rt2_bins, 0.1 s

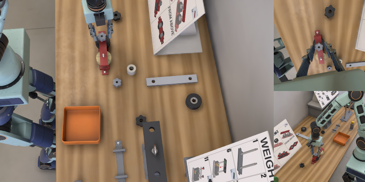R 376 141 78, 1 0 -100, 99 13 1, 43. Base. Camera 426 -569 1183, 5 39 -92, 100 -10 1

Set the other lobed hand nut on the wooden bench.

0 128 128 127 128 128 89 176 128 128 128
